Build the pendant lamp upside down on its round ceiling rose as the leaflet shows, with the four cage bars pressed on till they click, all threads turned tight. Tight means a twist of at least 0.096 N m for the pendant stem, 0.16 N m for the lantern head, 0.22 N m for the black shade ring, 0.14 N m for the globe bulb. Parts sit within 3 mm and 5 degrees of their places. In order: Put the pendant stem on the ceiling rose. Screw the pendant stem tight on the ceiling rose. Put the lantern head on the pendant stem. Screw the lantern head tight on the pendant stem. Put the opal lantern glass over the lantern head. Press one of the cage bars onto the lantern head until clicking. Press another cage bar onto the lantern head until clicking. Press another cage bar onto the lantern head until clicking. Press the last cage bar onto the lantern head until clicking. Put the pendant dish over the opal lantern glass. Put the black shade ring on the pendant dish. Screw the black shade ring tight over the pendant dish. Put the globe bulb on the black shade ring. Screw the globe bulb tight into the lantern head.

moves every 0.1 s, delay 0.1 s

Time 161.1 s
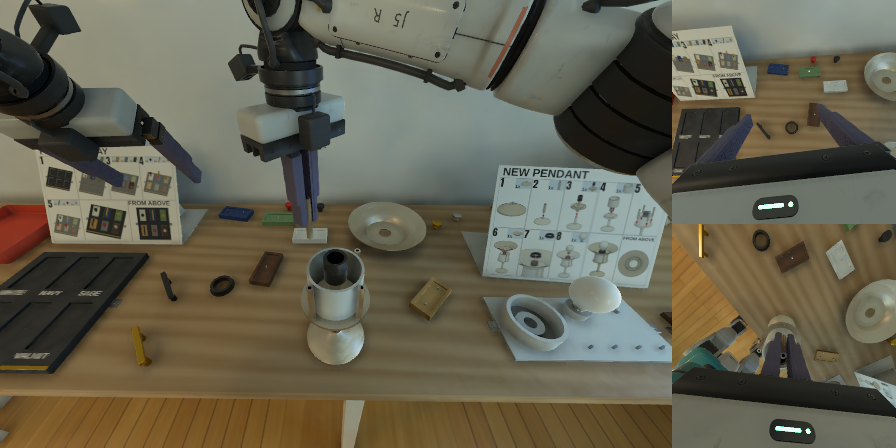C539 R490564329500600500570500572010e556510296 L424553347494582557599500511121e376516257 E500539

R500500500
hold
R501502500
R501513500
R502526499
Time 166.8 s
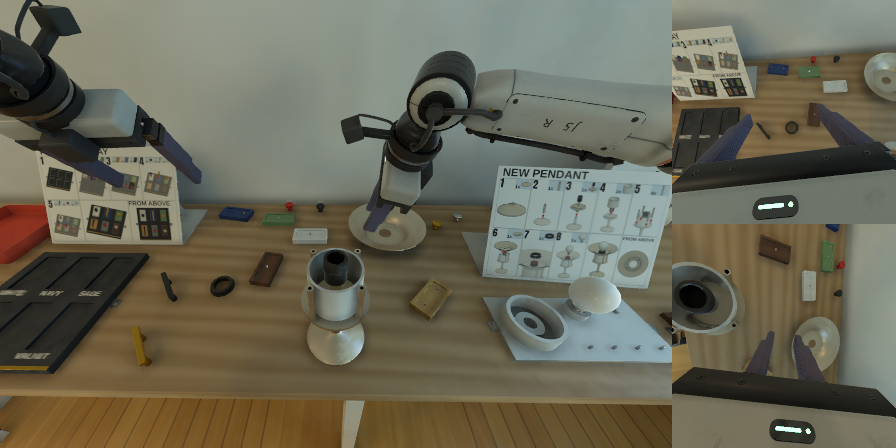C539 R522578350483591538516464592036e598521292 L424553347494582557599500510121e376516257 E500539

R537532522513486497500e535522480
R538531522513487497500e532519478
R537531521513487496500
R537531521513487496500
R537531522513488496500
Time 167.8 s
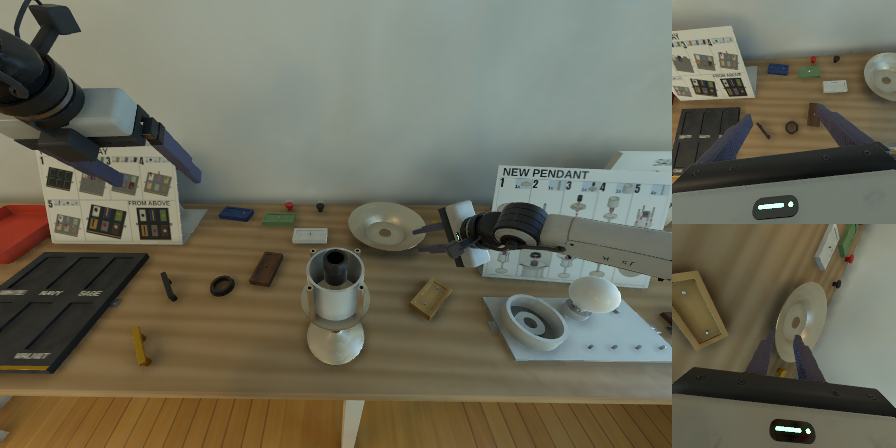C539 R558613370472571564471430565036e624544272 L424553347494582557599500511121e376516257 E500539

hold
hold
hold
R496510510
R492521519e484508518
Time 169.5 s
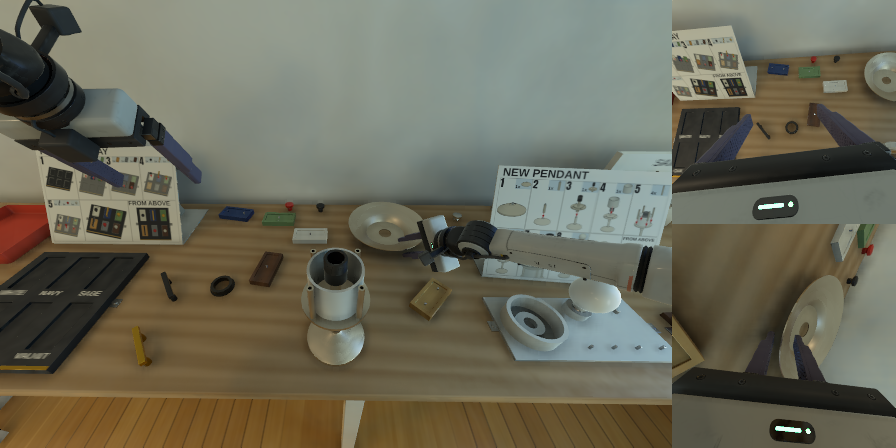C539 R553630383472571565472429565031e613552283 L424553347494582557599500511121e376516257 E500539

hold
hold
hold
R502506498497501499500
hold
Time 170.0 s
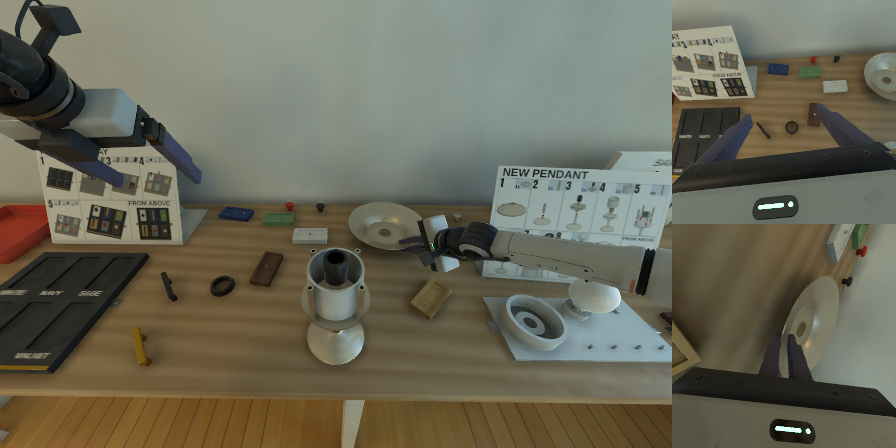C539 R553629384471568567472427562014e613553283 L424553347494582557599500511121e376516257 E500539

hold
R502491499499501500500
R501477499502501501500
R501471498502501501500
R501471498503500501500
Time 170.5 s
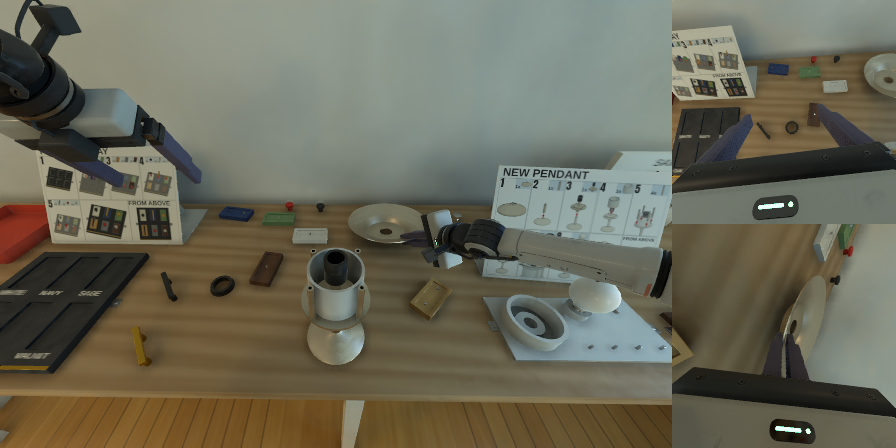C539 R553621384469564571475423559006e616552281 L424553347494582557599500511121e376516257 E500539

R501471499503500501500
R498462501505499503500
R496461493505497503500e511486490
R492461485504494502500e514482486
R488462474503490502500e515478484
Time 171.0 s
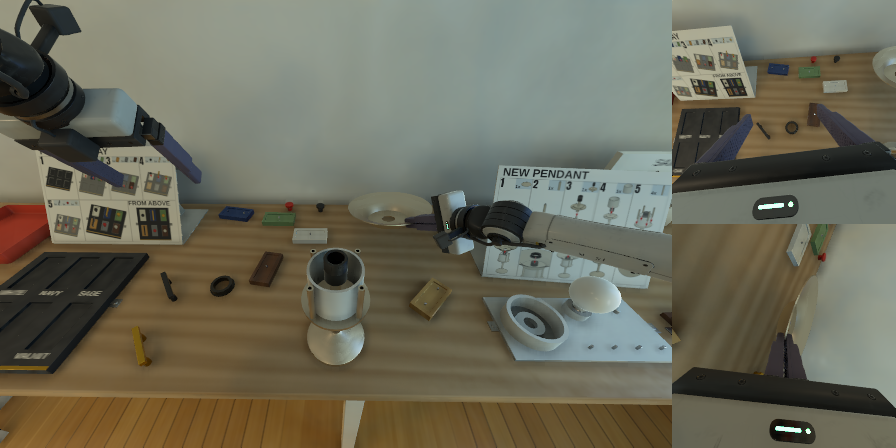C539 R552603381465558574476419553003e621547276 L424553347494582557599500511121e376516257 E500539

R486463466501486502500e516478479 Le500500500
R485461462501485502500e516481476
R484461462502485502500
R484462462502485502500
R484461462502485502500
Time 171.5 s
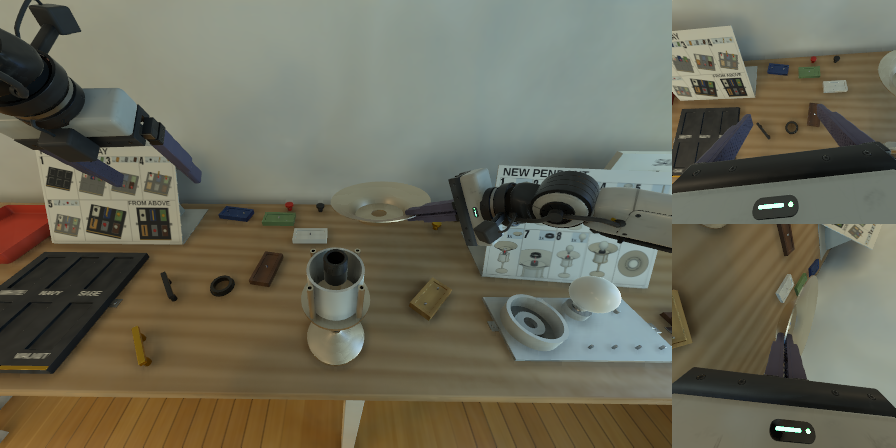C539 R543581360443556560463417543003e630535263 L424553347494582557599500511121e376516257 E500539

R484461462502485503500
R484461462502485503500
R485461461503486504500
R485461461503486504500
R485461461503485504500
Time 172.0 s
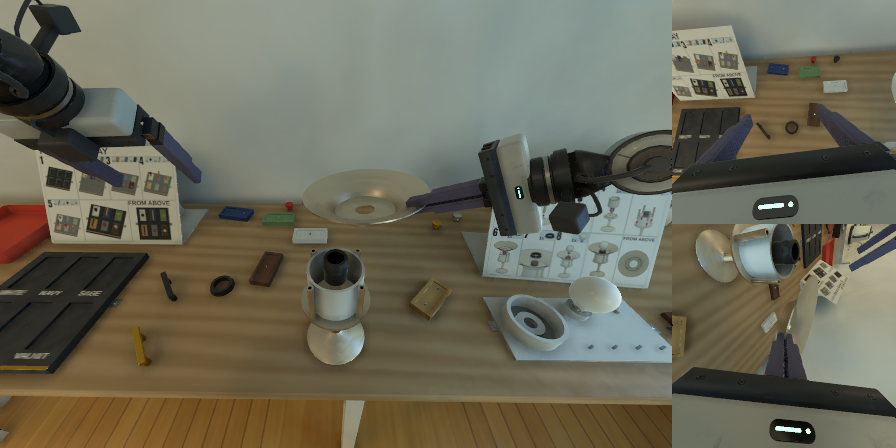C539 R535562340428553545457415531003e634534255 L424553347494582557599500511121e376516257 E500539

R484461461503485505500
R485463462503486505500
R486466463503486505500e502495493
R488478467503486506500
R491492474503487506500
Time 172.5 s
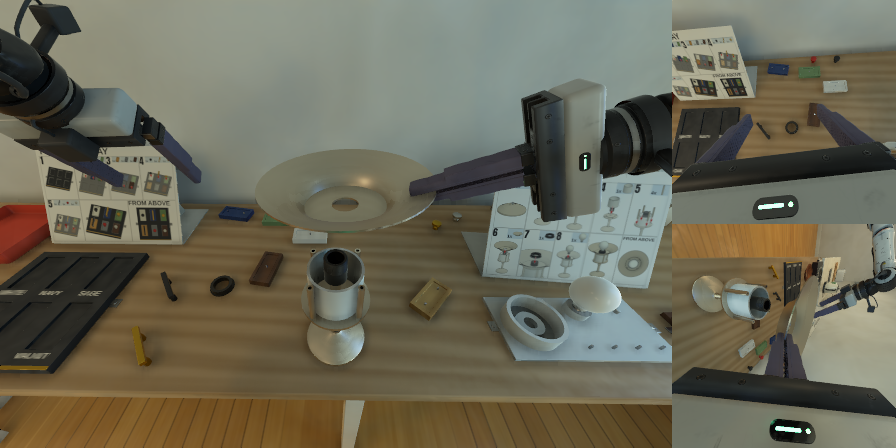C539 R527543319414545524457411514003e636533251 L424553347494582557599500511121e376516257 E500539

R495513486502491504500
R498526496501496502500
R499519500501499502500
R500506500
hold
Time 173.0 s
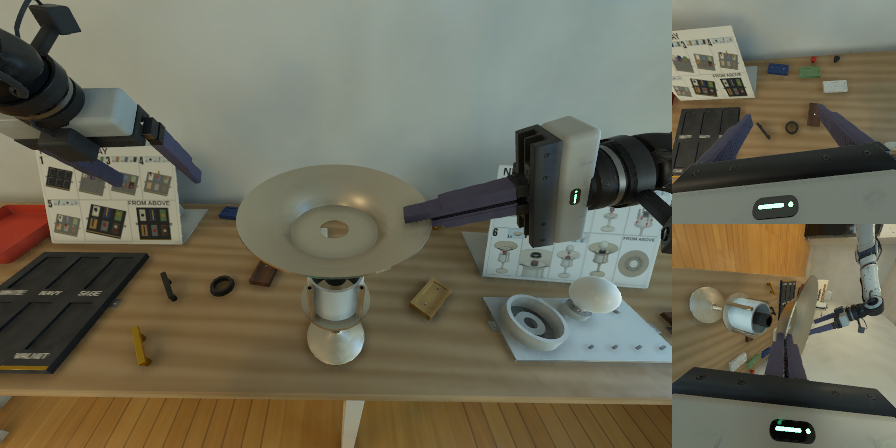C539 R525550314410541516460409507003e636536250 L424553347494582557599500511121e376516257 E500539

hold
R501510499
R501521499501500502500
R501524499
R501520499501500501500
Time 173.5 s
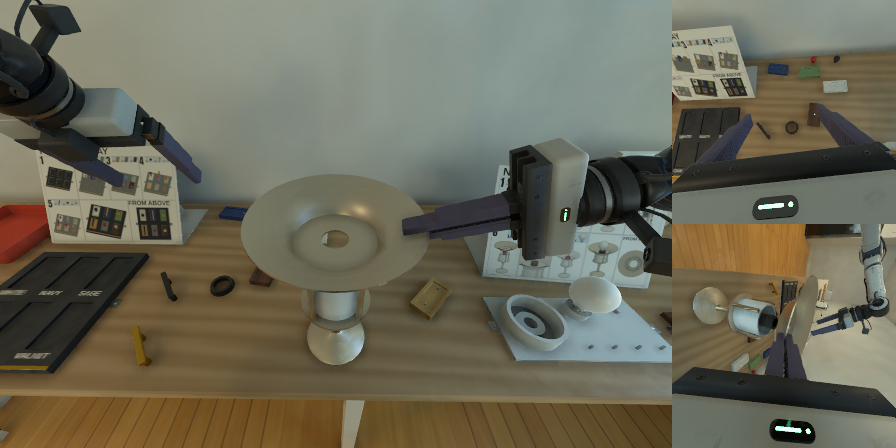C539 R525556314410540516461408506003e637538248 L424553347494582557599500511121e376516257 E500539

R500516499
R500512499
R500509500
R500506500
R500506500
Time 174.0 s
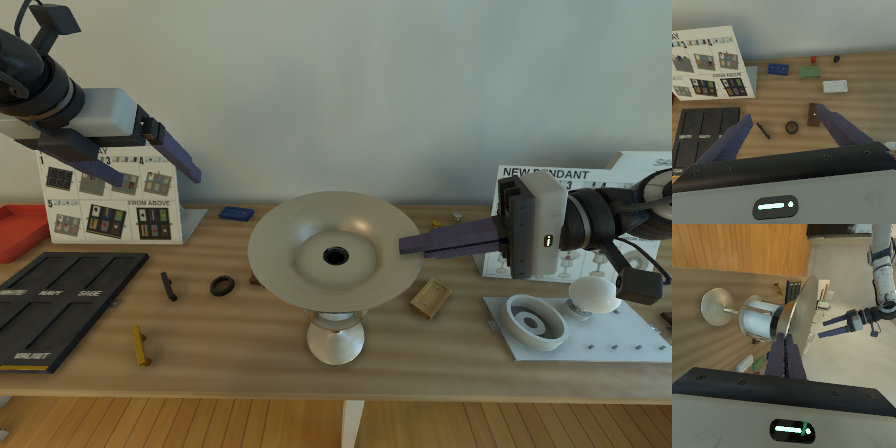C539 R526564313410540516460408506003e637540247 L424553347494582557599500511121e376516257 E500539

R500506500
R500503500
hold
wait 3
R499498499
hold
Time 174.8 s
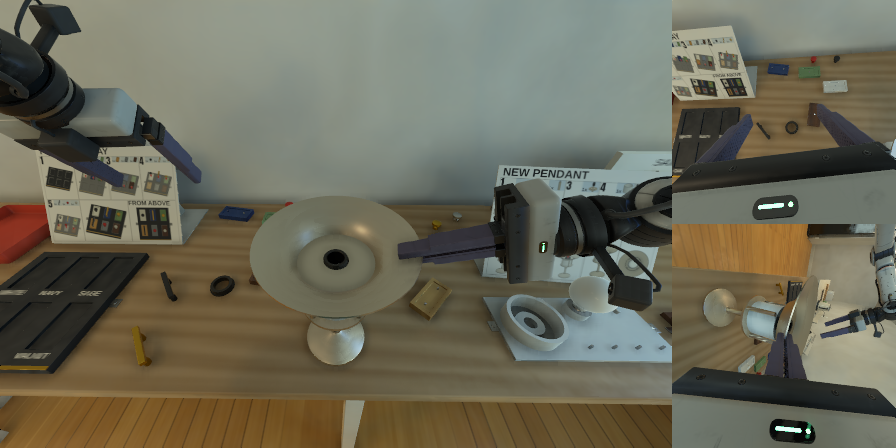C539 R526566313410540516460409506003e637540247 L424553347494582557599500511121e376516257 E500539

hold
hold
R500503500
R500507500
R500509500
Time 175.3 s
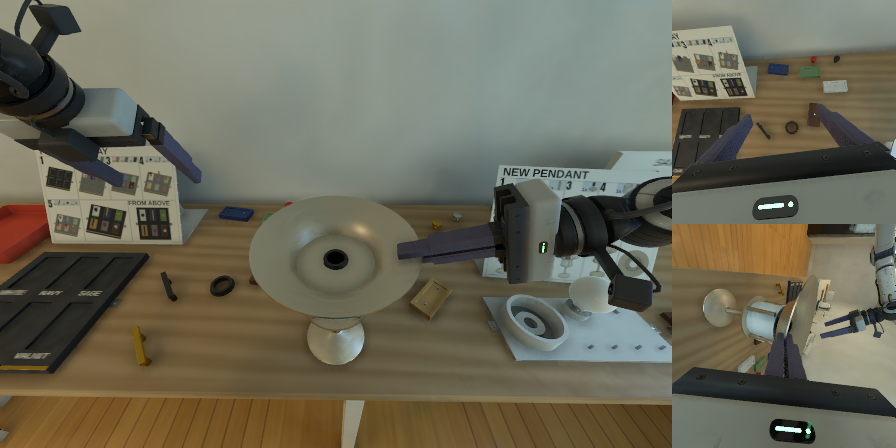C539 R525566313410540516460409505003e637541247 L424553347494582557599500511121e376516257 E500539

R500508500
R500504500
hold
hold
R499500499500499500533 L501522502493503501463
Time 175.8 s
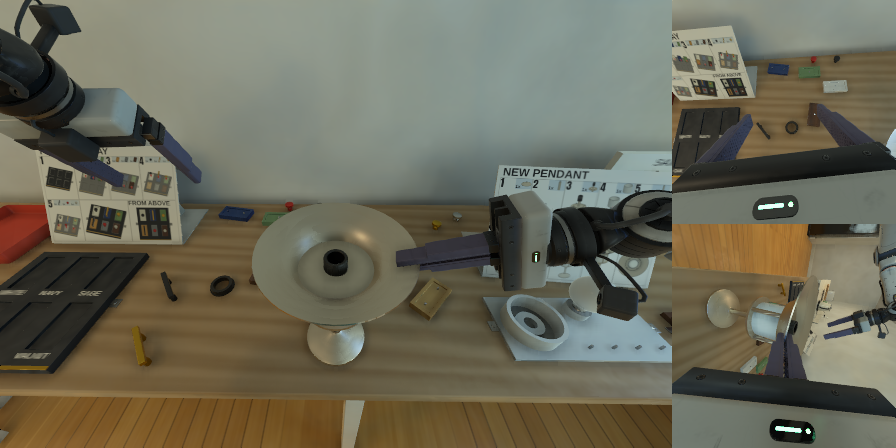C539 R526570313410540516460408506003e637541247 L424553347494582557599500511121e376516257 E500539

R502499499 L502545503486505502500
R513494497 L502554505484506502500
R526487495500500501500 L502553504484507501500
R531481493 L502551502484507501500e512508522
R528477495499501500500 L502552503484507501500e515508524
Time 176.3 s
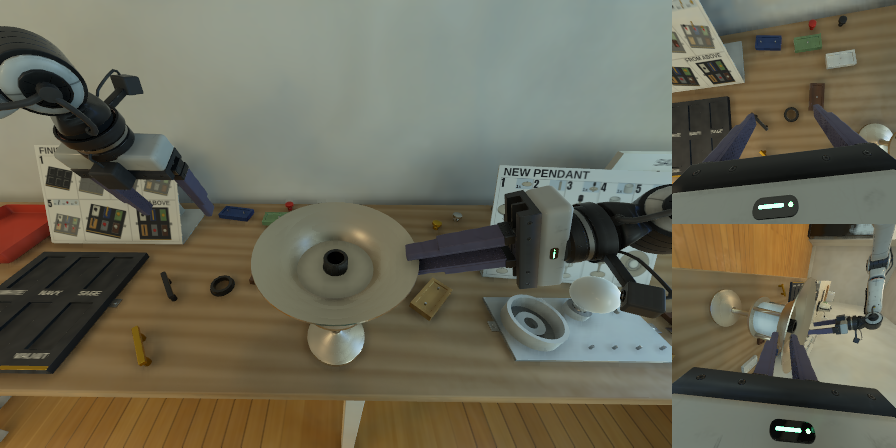C539 R531567312410540516460409505033e639541242 L425575349496593537600504501097e380519266 E500539

R522472501494504499500 L501552504484507500500e517512526
R517471507488509498500 L501551503485507500500e518515526
R517481513478519496500 L502548503486507499500
R519493518470528495500 L502544502487506499500
R521500521467533496500 L501539502491504499500
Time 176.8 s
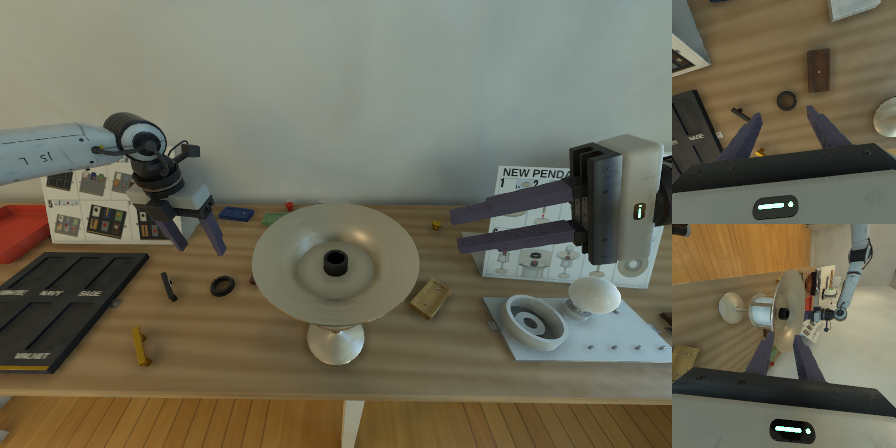C539 R543554314415547522459413529036e640538237 L426603350499600508599502486084e390527280 E500539

R522501523467537498500 L500535502
R523501523469541500500 L500523501
R524500523471544501500e496488512 L500509500
R525500523474546502500
R525500523477547504500
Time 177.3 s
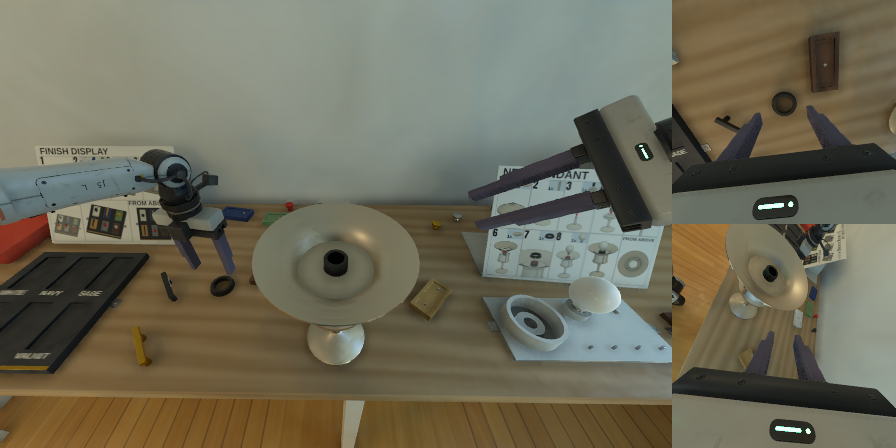C539 R557554328443571542511456589036e638533244 L426618351500600500599500483084e394534285 E500539

R525500522480549506500
R525499522483550507500
R525499522487551508500
R526499522491552508500e490484519
R526498522496552509500e489484518
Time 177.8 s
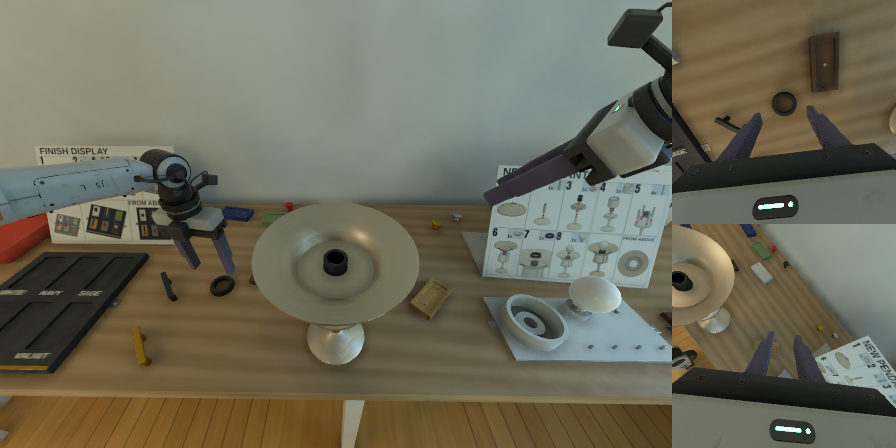C539 R571554340479582554586489550036e633525255 L426618351500600500599500483084e394533285 E500539

R525497521499552510500e488486519
R518498514501537507500
R507499506501515503500
R502500501
R500500499500500500500
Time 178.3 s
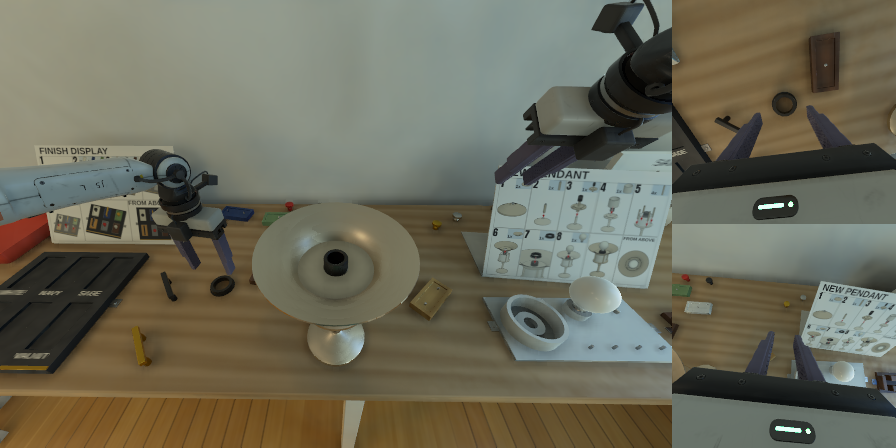C539 R580553347505582557600501490036e629522261 L426618351500600500599500483084e394534285 E500539

hold
R499500500
L500510500
L501523499
L501531499
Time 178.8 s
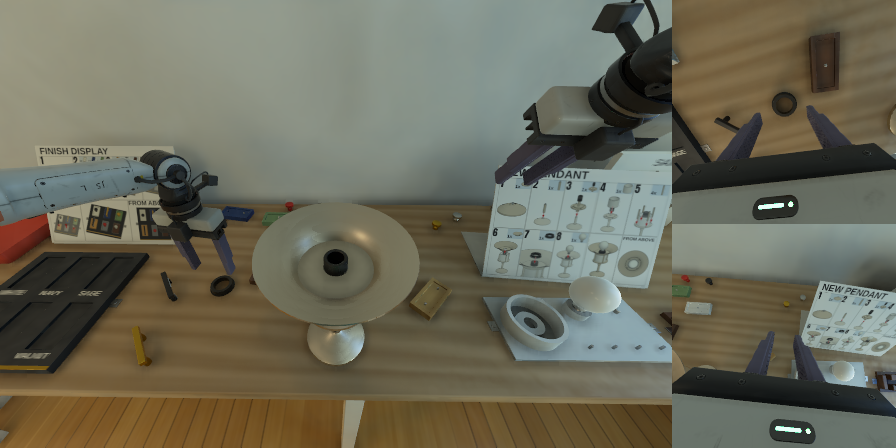C539 R580553347505582557600500491036e629521261 L426619351500600500599500483084e394534285 E500539

L500532500
L500527500
L500520500500500501500
L500511501
L500504500
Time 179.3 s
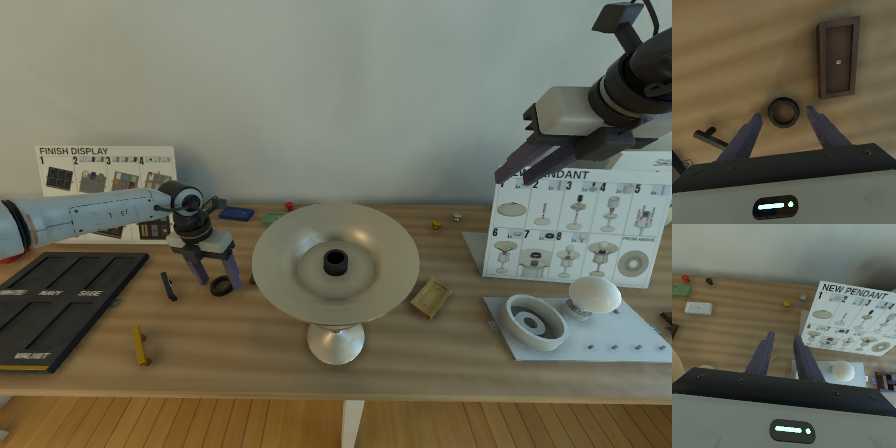C539 R580553347505582557600500491036e629521261 L426634351500600500599500483084e396541287 E500539

hold
R500500500 L500500500500500500460
L500500500500500500460
L500500500500500499460
hold
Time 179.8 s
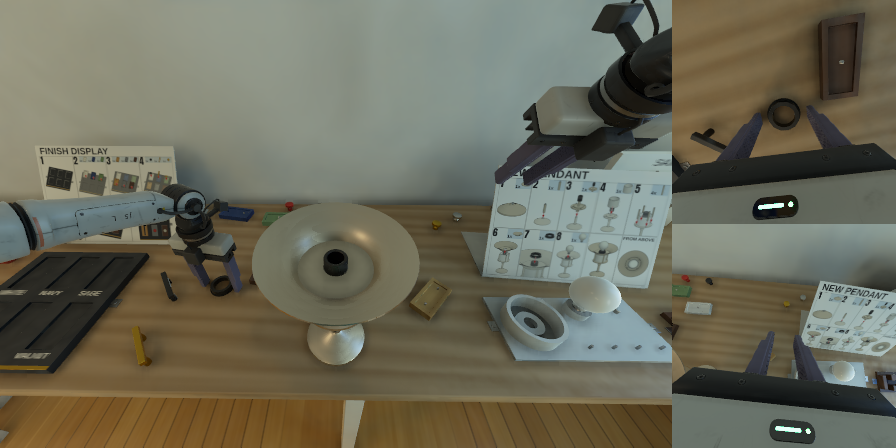C539 R580553347505582557600500491036e629521261 L426635351499600500599500483084e396542287 E500539

L500500500500500500460
L500500500500500500460
L500500500500500500490
L500500500500500500490
L500500500500500500490
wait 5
L500489500e499491500
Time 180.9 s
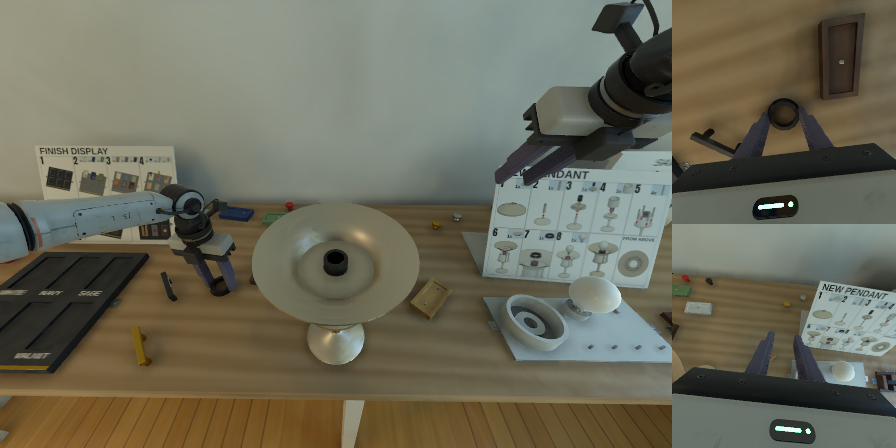C539 R580553347505582557600500491036e629521261 L426635351500600500599500483054e396542287 E500539

L500476500
L500462500500499500500
L500454500500497500500
L500448500500494500500
L500447499499492500500
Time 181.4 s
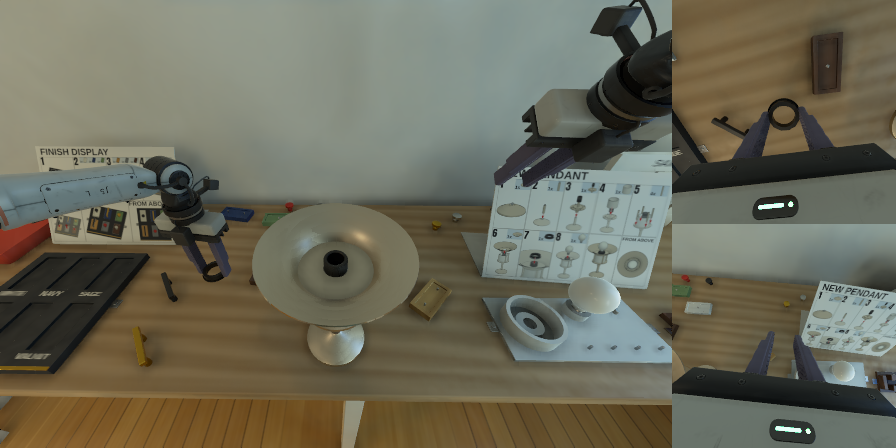C539 R580554347505582557600500491036e629522261 L426618351500600501599500486054e394535285 E500539

L500446500499491500500
L501447500499490500500
L503449499499490501500e506476497
L506451498499491501500e508476498
L512455495500491500500e508479499
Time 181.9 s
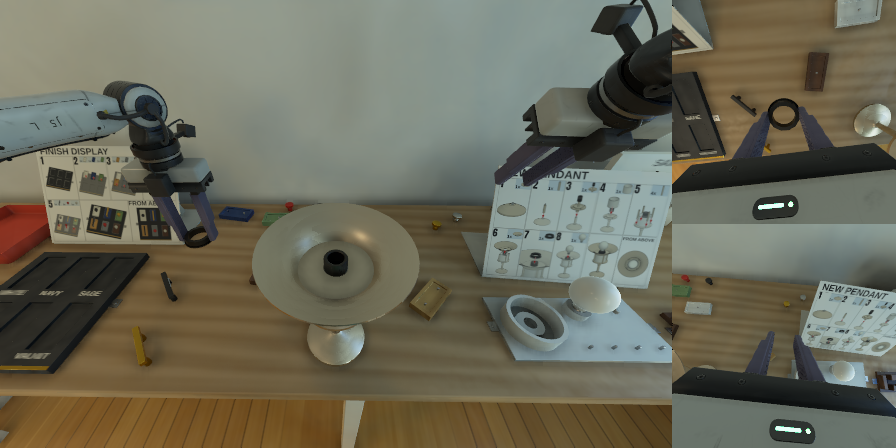C539 R580553347505582557600500491036e629521261 L427588350500600500600500504054e394522283 E500539

L519460492500491500500
L526467488500491500500
L534472486500491500500
L540477483499491500500
L544479480499491500500
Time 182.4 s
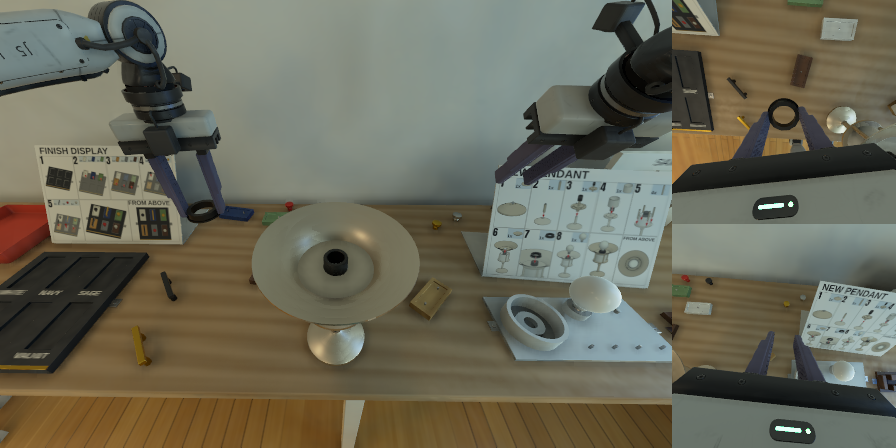C539 R580553347505582557600500491036e629521261 L441569345500600501598500521054e399512282 E500539

L545480480500491500500
L545480480500491499500
L546480480499491499500
L545481480499491500500e525481502
L545481480500492500500
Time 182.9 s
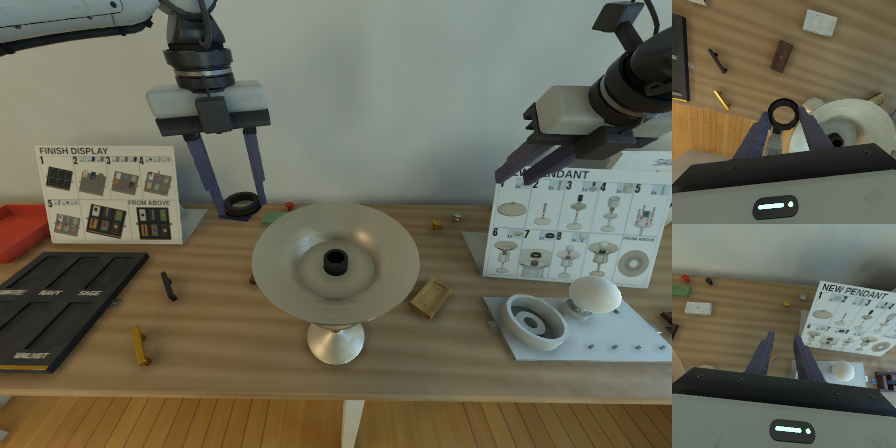C539 R580553347505582557600500491036e629521261 L468557332499600500592501540054e412501284 E500539

L546480480500491499500
L546480480500491499500
L545481480500491500500
L544484481500491500500
L540489483500491499500
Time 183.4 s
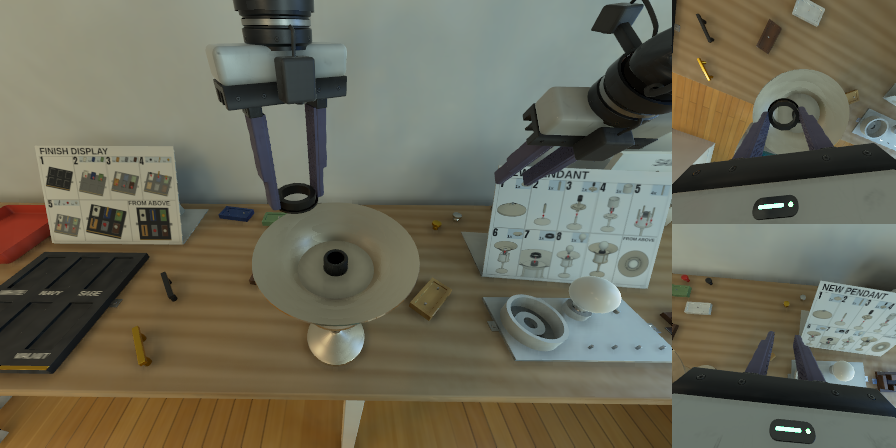C539 R580553347505582557600500491036e629521261 L491547323499600500585501553054e426494285 E500539

L529503487500492499500
L518518492500493499500
L508528496
L502529499
L500518500500500500500
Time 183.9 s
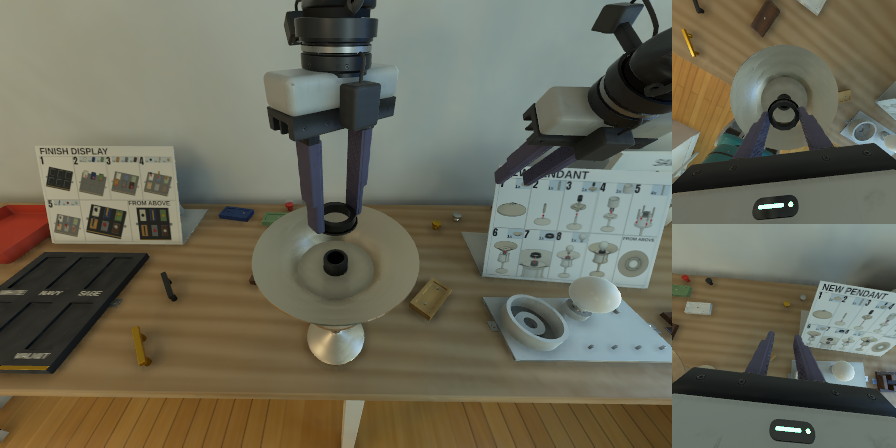C539 R580553347505582557600500491036e629521261 L502556317500600500578500563054e434494286 E500539

L500506500
hold
hold
L500506501500482500500
L500512501500464500500e502493495
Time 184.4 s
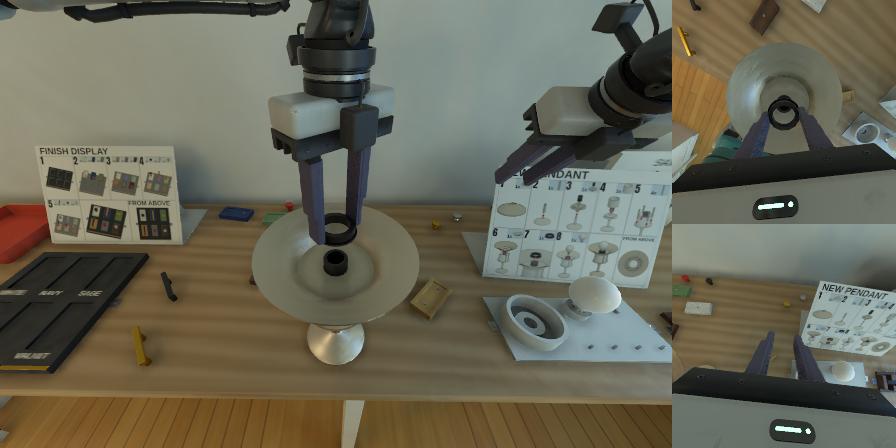C539 R580553347505582557600500491036e629521261 L502558317500600500576500565054e434494287 E500539

L500514500500458500500e502491493
L500514500500458500500
L500515500500464500500
L499516500500473500500
L499514500500485500500
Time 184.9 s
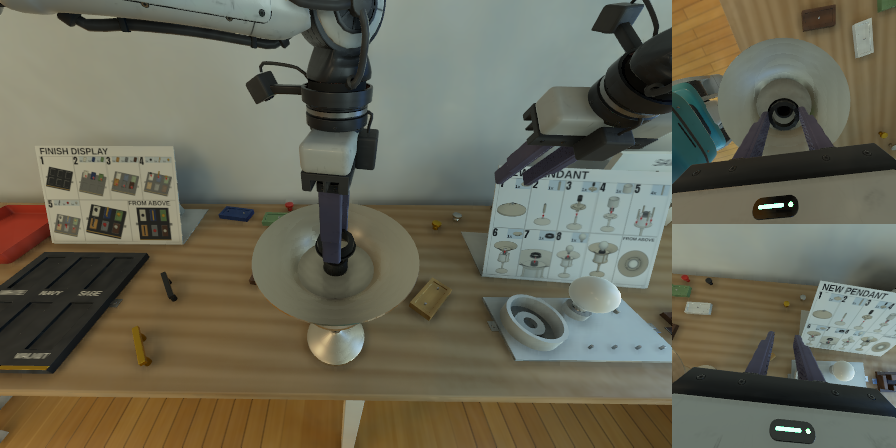C539 R580553347505582557600500491036e629521261 L502566318500600500513500599054e436491284 E500539

L500511500
L500509500
L500507500
L500506500
L500506500
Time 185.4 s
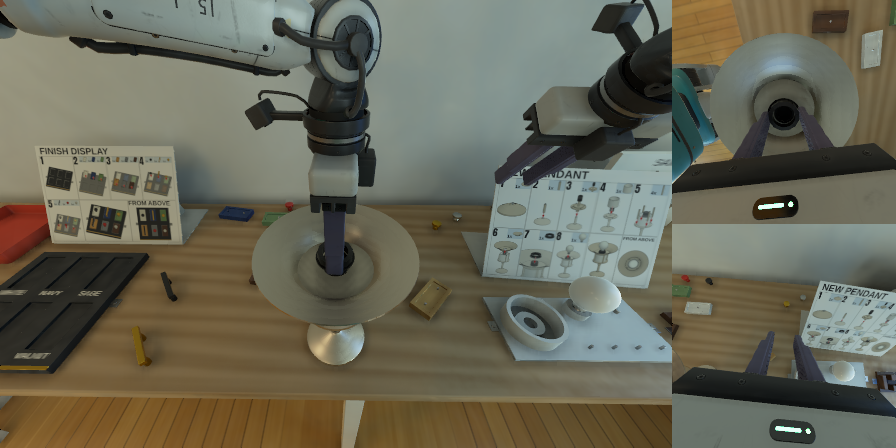C539 R580553347505582557600500491036e629521261 L502571318500600500505500600054e436492285 E500539

L500507500
L500507501
L500506500
L500505500
L500503500
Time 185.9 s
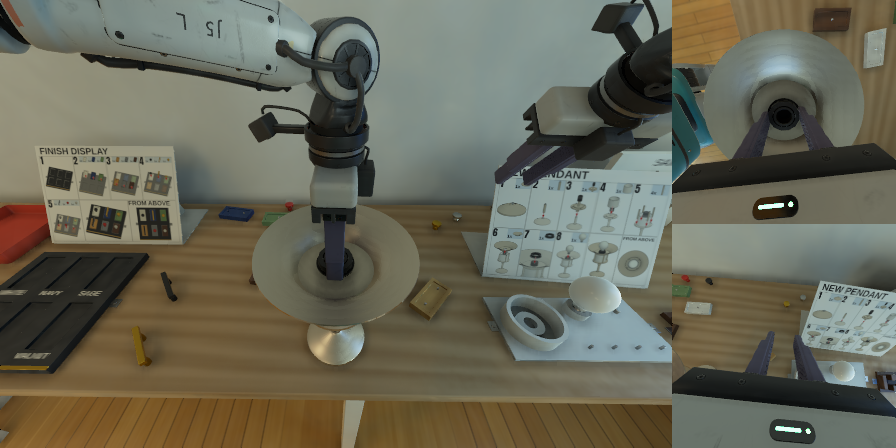C539 R580553347505582557600500491036e629521261 L502575318500600500505500600054e436493286 E500539

L499503500500499500500
hold
hold
L500503500500523500500
L500503500500545500500
L499503500500553500500
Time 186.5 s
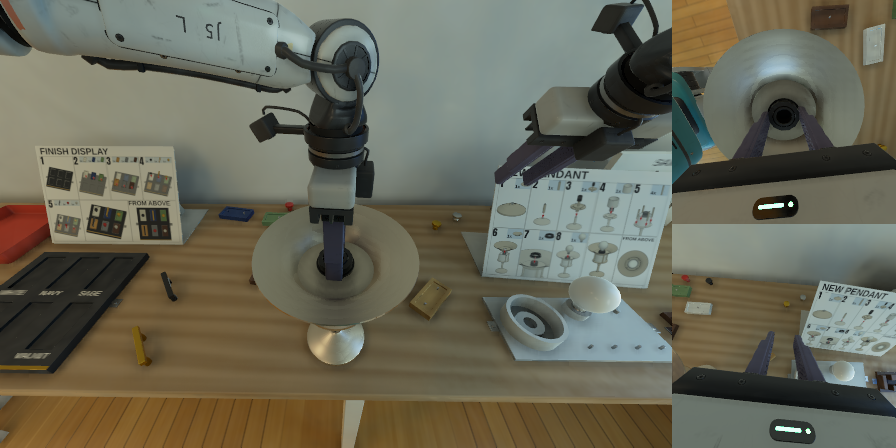C539 R580553347505582557600500491036e629522261 L502575318500600500517500599054e435494287 E500539

L499503500500553500500
L500503500500553500500
L500503501500554500500
L500503501499554500500
L500503500499554500500
